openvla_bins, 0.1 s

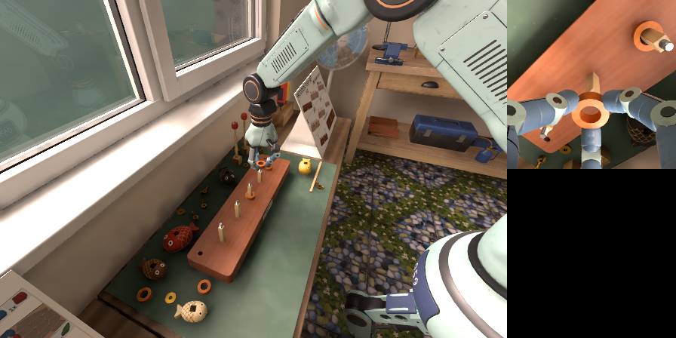R 24 -19 753, 1 76 64, -100 -6 8, 25, tips 0 -21 146, 16 9 146, -19 11 146. Base. Camera 592, -1 -78 -63

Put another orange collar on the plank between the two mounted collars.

128 128 128 128 128 128 17 128 128 128 128 128 128 128 128 128 128 128 128
